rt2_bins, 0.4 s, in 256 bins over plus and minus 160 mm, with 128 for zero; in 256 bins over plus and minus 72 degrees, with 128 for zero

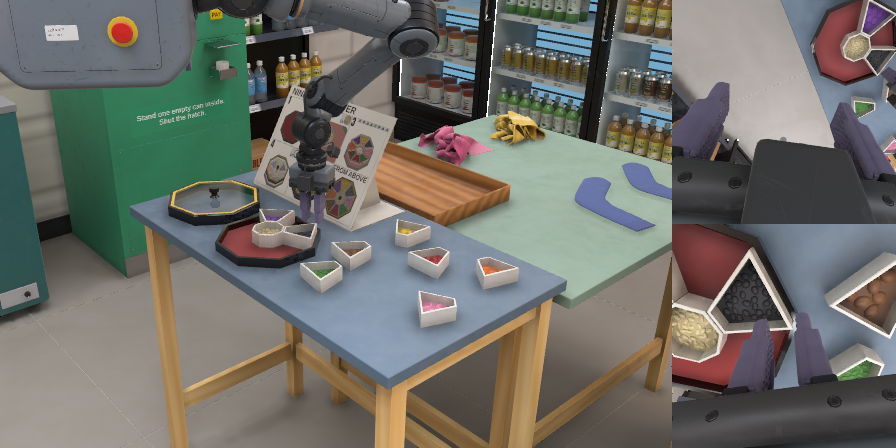R 255 -377 943, 0 0 -100, -48 -88 0, 22. L 314 -63 1288, 0 0 -100, 0 -100 0, 94. Base. Camera -1350 -278 1674, 90 -9 -42, -10 -100 0

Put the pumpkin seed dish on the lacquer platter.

0 93 131 130 129 128 68 193 128 128 128 128 128 128 0 128 128 128
